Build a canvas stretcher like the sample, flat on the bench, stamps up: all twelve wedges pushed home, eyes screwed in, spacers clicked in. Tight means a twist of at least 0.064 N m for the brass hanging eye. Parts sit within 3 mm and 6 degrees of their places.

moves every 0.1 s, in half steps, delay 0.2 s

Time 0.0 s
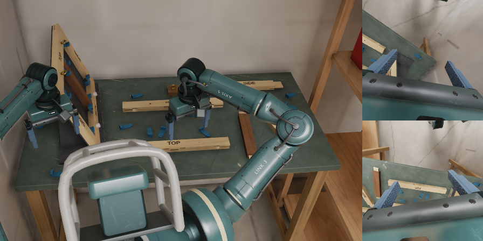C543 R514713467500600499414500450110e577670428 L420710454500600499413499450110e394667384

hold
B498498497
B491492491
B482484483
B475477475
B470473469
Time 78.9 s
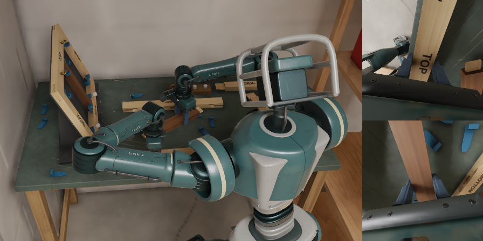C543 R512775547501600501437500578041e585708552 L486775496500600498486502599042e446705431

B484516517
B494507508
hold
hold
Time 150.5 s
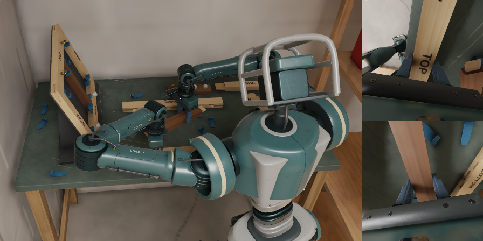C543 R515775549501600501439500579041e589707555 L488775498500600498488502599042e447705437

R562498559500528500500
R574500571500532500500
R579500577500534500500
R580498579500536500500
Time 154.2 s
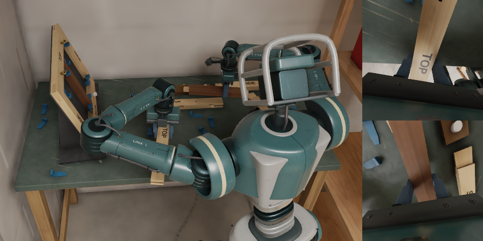C543 R559774592501600500504500600041e628707564 L496762510500600499599499487042e449701451

L553512531498564500500
L548514524498564500500
L544516517500566498500
L531522510500566498500
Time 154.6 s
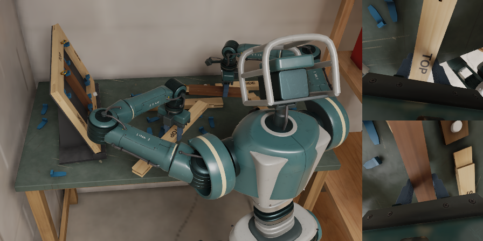C543 R559774592501600500504500600041e628707564 L506765515499600497580499441042e453702462

L521530506500566498500e510512522
L513540509502564498500e507512516
L508546512504556501500e504522513
L504558509502538500500e504532513
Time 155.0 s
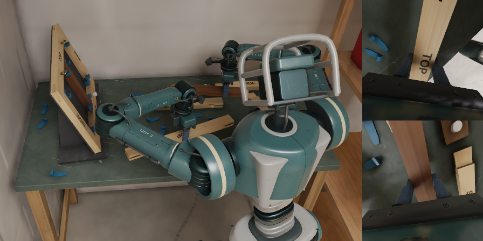C543 R559774592501600500504500600041e628706564 L513770517500600497540498409042e456705470

L501564504500518500500
L500560502
L500546500
L500524498
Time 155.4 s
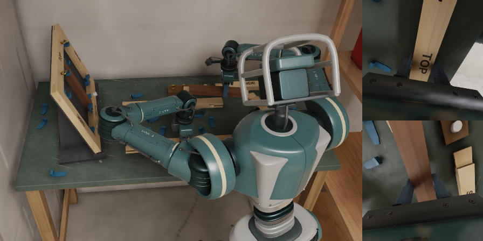C543 R559774592501600500504500600041e628706564 L514781519500600499512499401042e457711473

hold
L500500500
hold
R496500497
R480500486500494500500
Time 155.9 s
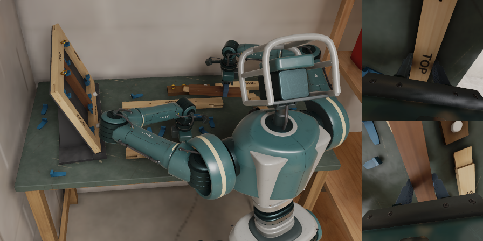C543 R559774592501600500504500600041e628706564 L514789519500600499511499401042e457715473

R459498472500486500500
R435498457500478500500
R419500445500472500500
R411500442500470500500
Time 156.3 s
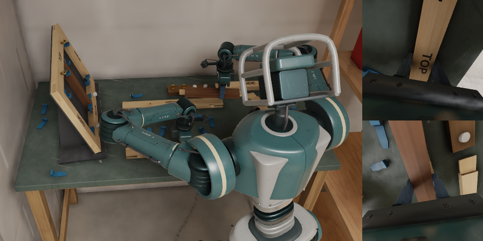C543 R553774588501600500497500600041e625707564 L514789519500600499511499401042e457715474

R413500442502470500500
R414498440500470502500
R412498440500470502500
R413500442500470500500
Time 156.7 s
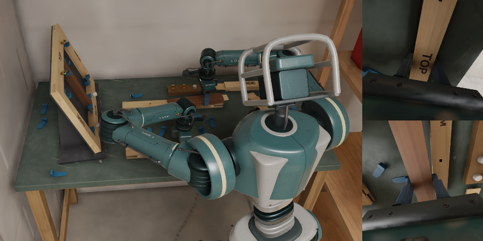C543 R534774575502600501474500596041e609707562 L514789519500600499511499401042e457715474

R412500440500470500500
R413498442500472502500
R415498443500472502500
R432500454502476502500
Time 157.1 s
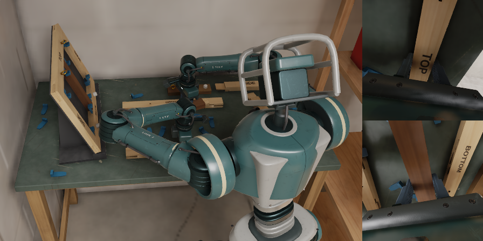C543 R515774562502600500452500588041e591709556 L514789519500600499511499401042e457715474

R454500466502482502500
R476500485
hold
hold
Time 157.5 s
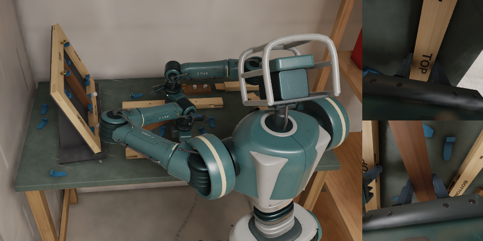C543 R502774553501600501439500579041e577711547 L514789519500600499511499401042e457715474

R502498500
hold
L500502500500502500512
hold
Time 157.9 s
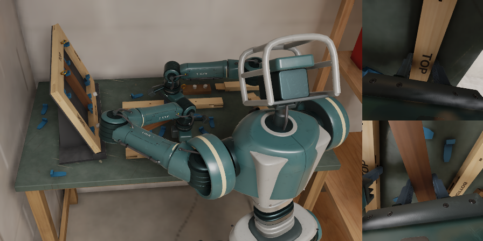C543 R501774552501600501439499579041e576711547 L514789519500600499511499401042e457715474

hold
hold
L500496500
L500474500
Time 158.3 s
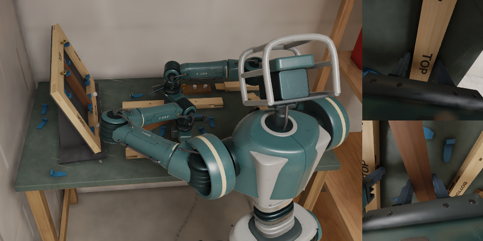C543 R501774553501600501439499579041e576711547 L514790519500600499510499401054e457715474

L500450500
L502440500
L500446500
L500468500
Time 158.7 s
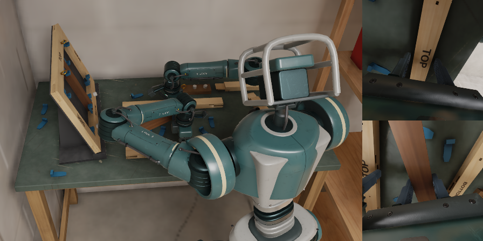C543 R501774553501600501439499579041e576711547 L514782519500600499510499401054e457712473

L500490500
hold
L500500500
B501501499
B504503490
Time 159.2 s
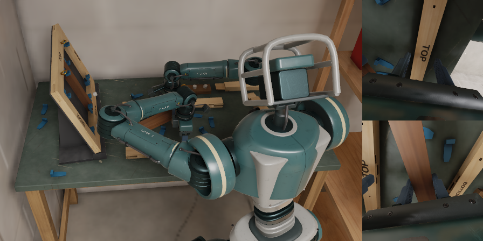C543 R501774553501600501439499579041e576711547 L514776519500600499510499401054e457708472

B510507473
B517511456
R500502502498500500500 B522514445
B523516440
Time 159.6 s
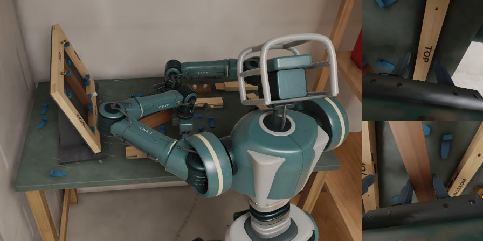C543 R503774556501600501442499581041e578711548 L515776522499600499506499400054e456708478

B521515445
B517511457
B510506474
R500498500
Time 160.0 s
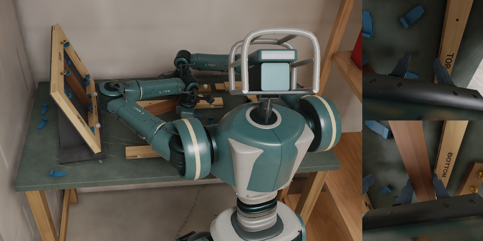C543 R513774574501600500457500590041e585711553 L518777539499600499489498401054e452708504

hold
hold
hold
hold
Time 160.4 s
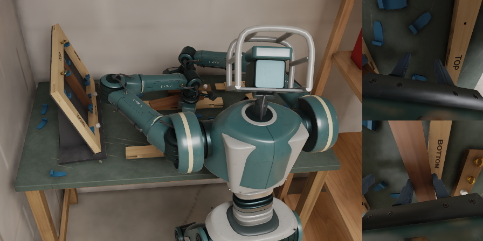C543 R516774578501600500461500592041e587711554 L520776543499600499485499401054e453708512

hold
R522498504500522500500
R543500510500544500500
R556500515500556502500
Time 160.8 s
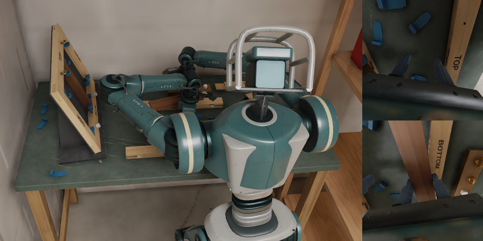C543 R516774578501600500461500592041e587711554 L520776543499600499485499401054e453708512

R562498514498564500500
R564498515498566500500
R564498515500566500500 L497500504500500500510
R564500515500566500500 L488504522500496500500
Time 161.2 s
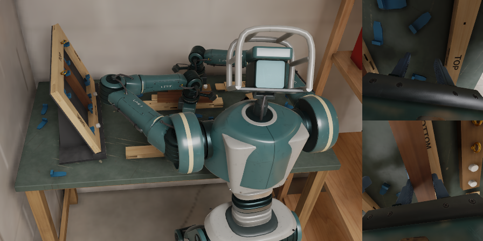C543 R527774581501600500501500600041e598709558 L520776543499600499485499401054e453708512

R564500515498566500500 L473506546500492500500
R564500515498566500500 L458510569500488500500
R562498514500564500500 L449512586500484500500
R556498515500558498500 L445514593500484500500
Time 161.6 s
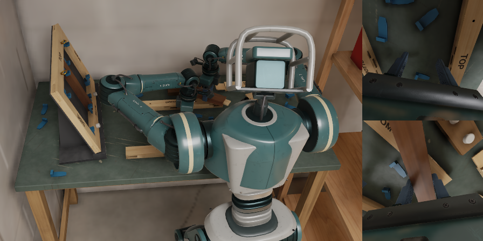C543 R542774584501600500549500587041e612708560 L517777548499600499488499401064e452709511

R546500513500548500500 L443514595500484500500
R526500505500528500500 L443514593502484500500
L446512589502484500500
L457510575502486500500
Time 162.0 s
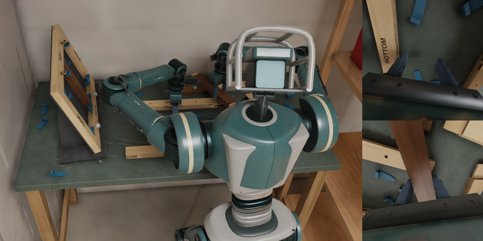C543 R554774587501600500582500557041e623706560 L505780568500600498500498400064e455712514

L469508555502490500500
L484504528
hold
L500500502
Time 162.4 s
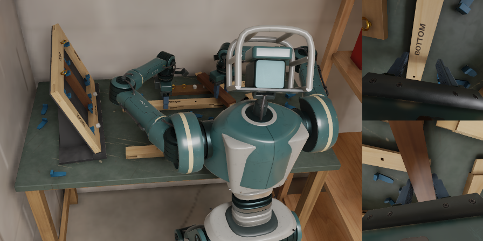C543 R555774588501600500584499554041e624706560 L496783584500600498510498401064e460715519

hold
hold
hold
hold
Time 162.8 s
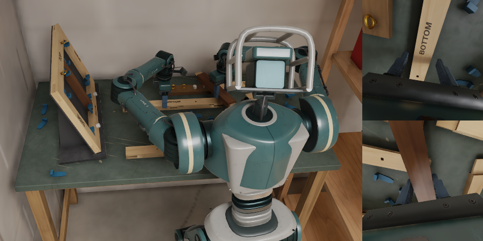C543 R555774588501600500584499554041e624706560 L495783585500600499511499401064e461715519

R502500500
hold
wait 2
R516498491500516500500 L500512500
R530498481500534500500 L500526500
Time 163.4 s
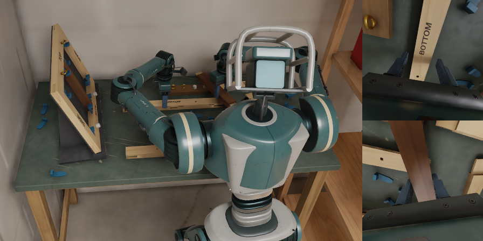C543 R555774588501600500584499554041e624706560 L495783585500600499511499401064e461715519

R541498476500544500500e544484492 L502530500
R546500472500550500500 L502526500500500500460
R549500471500554500500 L500518500500500500460
R547498470500552500500 L500506500500500500460
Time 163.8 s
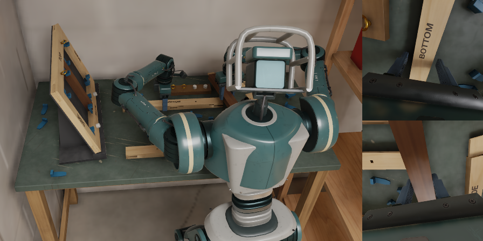C543 R562774583501600500595499530041e630704559 L495788585500600499511499401064e461717519

R540498473498546500500 L500500500500500500460
R532500480498536500500 L500498500500500500460
R518500489500520500500 L500498500500500500490
L500498500500500500490
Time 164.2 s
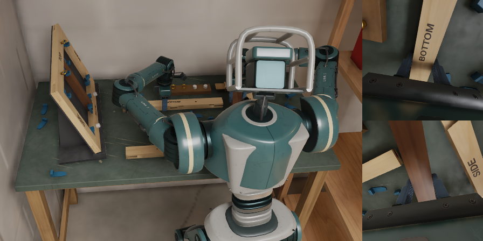C543 R572774577501600499600499493041e642702556 L495790585500600499511499401042e462719520

L500498500500500500490
hold
hold
L500496500
L500482500e500482502
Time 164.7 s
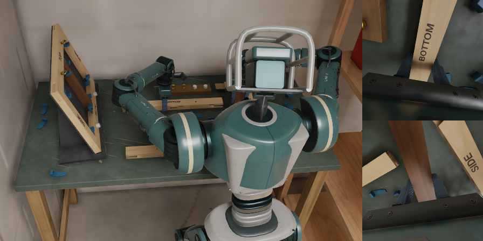C543 R573774577501600500599499488041e644702555 L495790585500600499511499401042e462719520

Re498494500 L501466504500498500500e502476502
L501448515500496500500
L501440525500494500500
L502452529500492500500
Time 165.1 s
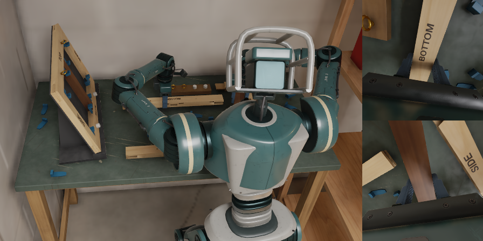C543 R573774577501600500599499488041e644702555 L495786586499600499511499401042e462716520

L503468525500494500500
L501484515
hold
hold
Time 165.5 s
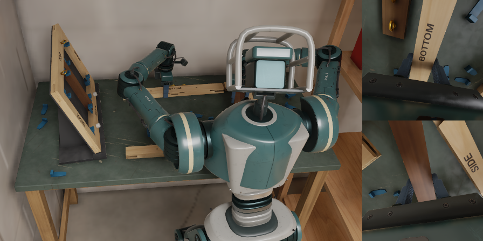C543 R573774577501600500599499488041e644702555 L496775592499600498516499401042e466712523

hold
L492498478500478500500
R498498500500498500500 L483498454500456500500
R486498497500478500500 L473498438500444498500
R472500497500458498500 L472498433500438498500
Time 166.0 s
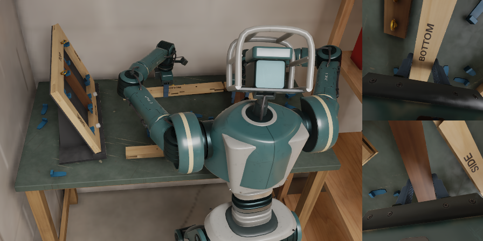C543 R573774577501600500599499488041e644702555 L495775590499600498523499403042e465711522

R462502497502444500500 L471500429500434500500
R456500495502436500500 L471498429500434500500
R456500495502434500500 L471498429498434498500
R456500497502432500500 L471500429498434498500
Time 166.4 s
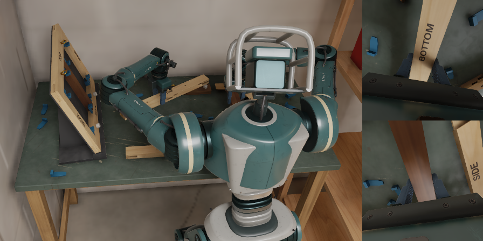C543 R568775576501600500599499516041e639703557 L489775576499600499565500424042e452710511

R458500496502434500500 L473500431498434500500e461492441
R456500495500432500500 L473498431500434500500e465488440
R456500495500432502500 L475498438500442500500e470498445
R456500495500434502500 L481498449498454500500e476504455
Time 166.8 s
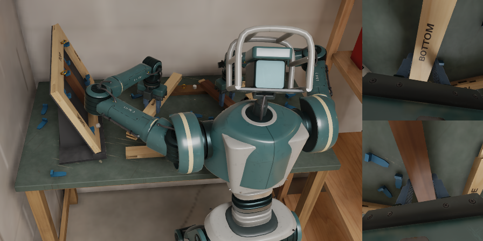C543 R558775575501600500578499563041e631704559 L482775560500600499594500465042e442709498

R458500496502434500500 L489500471498474500500e489500475
R458500496502434500500 L497500493500492500500
R458500496500434502500
R456500495500434502500
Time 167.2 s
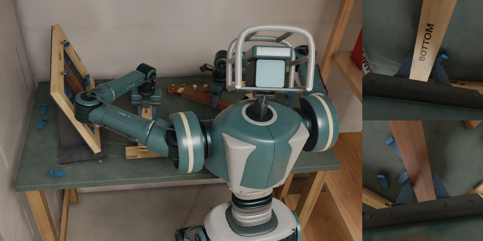C543 R548775574501600500536500593041e622706560 L478775550500600498600500499042e437708488

R456502495502432500500 L500498500
R456500495502432500500
R458500496500434502500
R458500496500434502500
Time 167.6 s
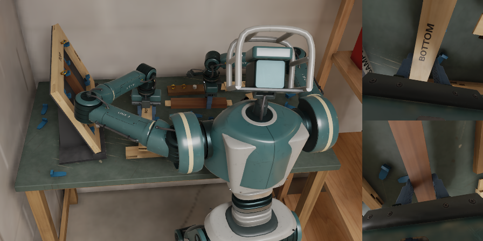C543 R539775573500600500485500599041e613708560 L478775550500600498600500499042e437708488

R456500495500432500500
R456500495500432500500
R456502494500434500500
R458502496502432500500
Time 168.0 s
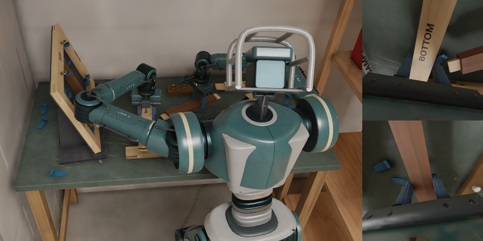C543 R530775572500600500444500583041e603710559 L478775550500600498600500499042e437708488

R458500496502432502500
R456500495500434502500
R458510496500436500500
R462522495502442500500
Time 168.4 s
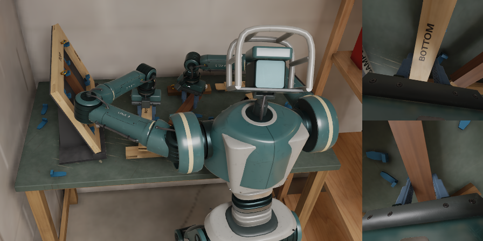C543 R520776571500600500407501538041e593712556 L478775550500600498600500499042e437708488

R478532498502464500500
R492534500500486500500
R498534500
R500532500
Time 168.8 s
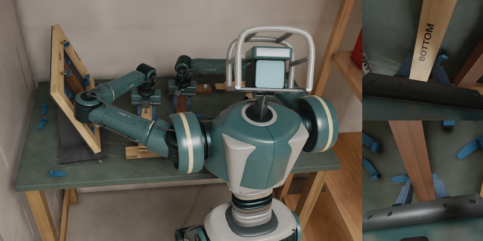C543 R512780570501600500400501499041e585716553 L478775550500600498600500499042e437708488

R500530500
R500526500
R500514498500498500500
R500504498
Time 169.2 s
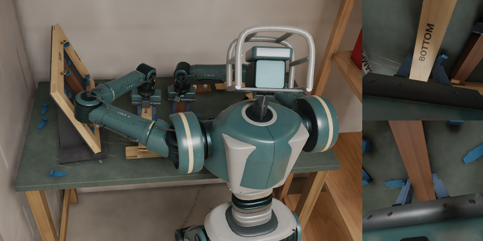C543 R511788570501600500400501497041e584720552 L478775550500600498600500499042e437708488

hold
hold
R502504492
R501502486
R503502486
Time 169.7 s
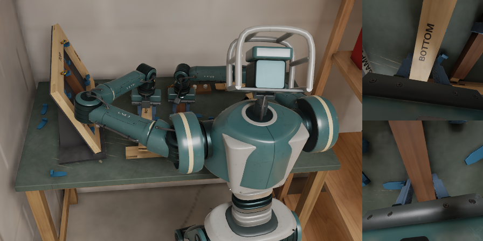C543 R512789570501600500400501497041e583721552 L478775550500600498600500499042e437708488

R504502491
R501502496500498500500
R496502497500496500500
R491502494500492500500
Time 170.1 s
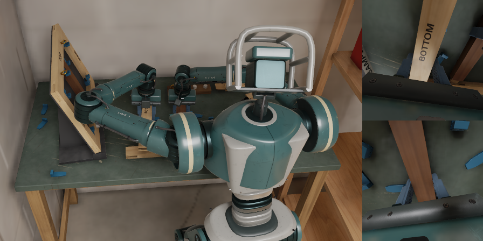C543 R512789568501600500400501496041e585720553 L478775550500600498600500499042e437708488

R485502493500488500500
R483502491500488500500
R486502489500490500500
R491502492
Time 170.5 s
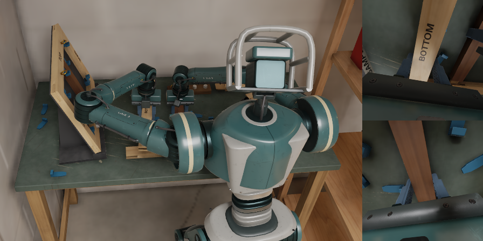C543 R510789567501600500400501491041e583720552 L478775550500600498600500499042e437708488

hold
hold
R500502488
R502502478
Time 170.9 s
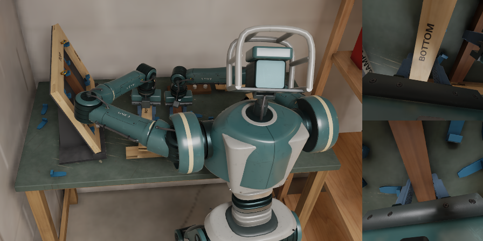C543 R508789566501600500401501487041e581721551 L478775550500600498600500499042e437708488

R502502480
R502502488
R501502494
R501502496500500500513
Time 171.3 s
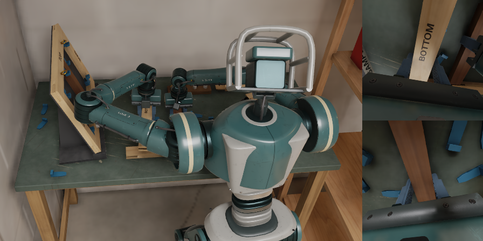C543 R509789562501600500401501487041e582720551 L478775550500600498600500499042e437708488

hold
R500502500
hold
R500494500
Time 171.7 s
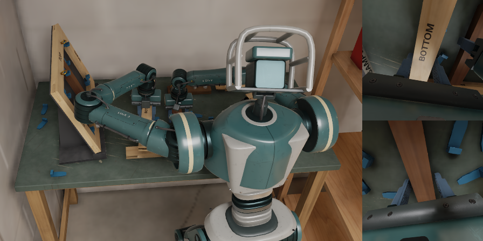C543 R509789561501600500401501486054e582720551 L478775550500600498600500499042e437708488

R500472500
R506450503500502500500
R529446520500514500500
R554458539500530500510
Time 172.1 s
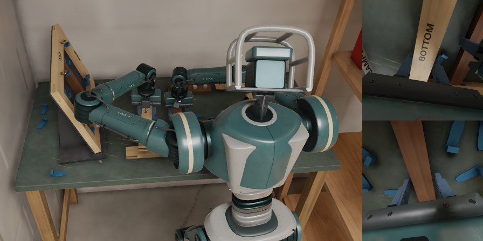C543 R509787561501600500401501486054e582719552 L478775550500600498600500499042e437708488

R574476557500542500500e566474527
R585496564500546500500
R591504565500548500500
R593506567500550500500
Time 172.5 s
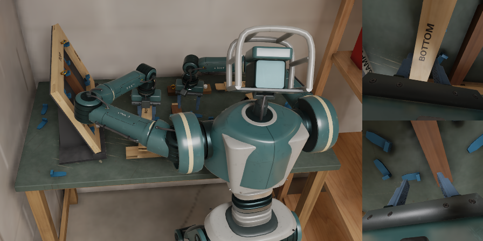C543 R522778572501600500401501512064e593713556 L478775550500600498600500499042e437709488

R592506569500550500500
R592506569500550500500
R593506567500550500500
R591506567500550498500
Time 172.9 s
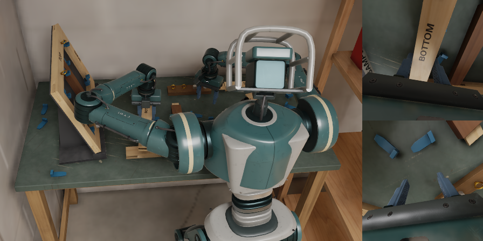C543 R542779587500600500412500548064e610712560 L478775550500600498600500499042e437709488

R591504567498550498500
R591504567500550500500
R591506567500550500500
R593506567500550500500
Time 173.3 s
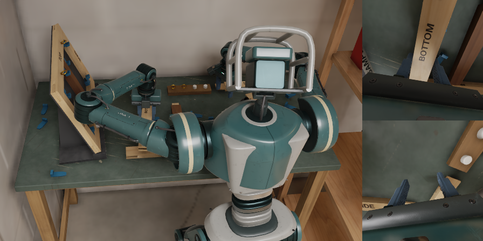C543 R562780602501600500437501578064e623713561 L478775550500600498600500499042e437709488

R593506567500550500500
R589504564500548500500
R572504551500538498500
R552504537502528498500
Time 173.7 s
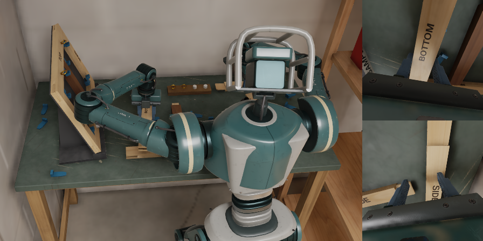C543 R582782617500600499471501596064e630715560 L478775550500600498600500499042e437709488

R527504519502514500500
hold
R500500502500500498500
hold
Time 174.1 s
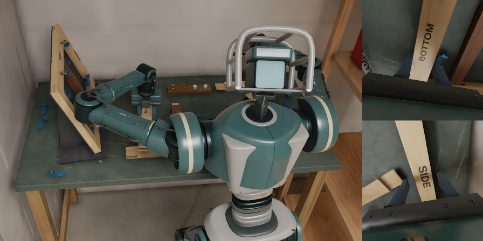C543 R592782624500600500488501599064e631716560 L478775550500600498600500499042e437709488

hold
R500512500
R498524500
R498530500
